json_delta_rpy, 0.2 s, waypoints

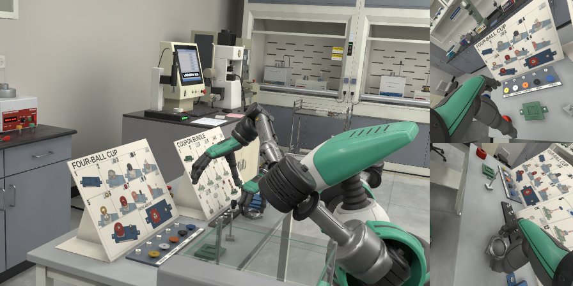R 359 -445 22, 0 0 -100, 79 61 0, 62, tips 15 8 124, 24 85 126, 6 85 125, -10 40 66, -22 39 59. L 490 -83 233, 0 0 -100, -100 0 0, 96, tips 15 12 123, 21 -106 124, 4 -106 125, -13 -107 122, -28 -104 102. Base. Camera 448 1215 612, 4 -98 -20, -100 -6 7

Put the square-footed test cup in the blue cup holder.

{"right": {"position": {"x": -0.7, "y": -0.6, "z": -5.4}, "rotation": {"roll": -0.1, "pitch": 0.0, "yaw": 0.0}, "grip": 0.64, "thumb": {"thumb_x": 0.1, "thumb_y": 0.5, "thumb_z": -0.1}, "index": {"index_x": 0.0, "index_y": 0.3, "index_z": 0.0}, "middle": {"middle_x": -0.1, "middle_y": -0.2, "middle_z": 0.0}, "ring": {"ring_x": -0.1, "ring_y": 0.2, "ring_z": -0.2}, "little": {"little_x": 0.3, "little_y": 0.0, "little_z": 0.4}}, "left": {"position": {"x": 0.1, "y": 0.1, "z": 0.0}}}
